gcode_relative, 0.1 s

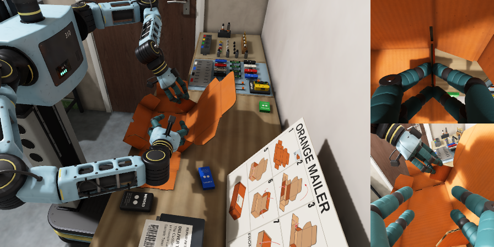R 484 -123 122, -4 97 -25, 96 -3 -27, 49, tips 18 -33 131, 19 33 131, -19 34 131, -19 -33 131. L 492 87 81, 56 -2 -83, 3 100 -1, 0, tips 18 6 130, 19 -6 131, -19 -4 131, -19 6 130. Base. Camera 613 -686 634, -11 74 -66, 99 14 0

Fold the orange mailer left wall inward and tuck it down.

T1 G91 G1 X-0.3 Y0.4 Z-4.0 A0.0 B0.0 C0.0 S49.3
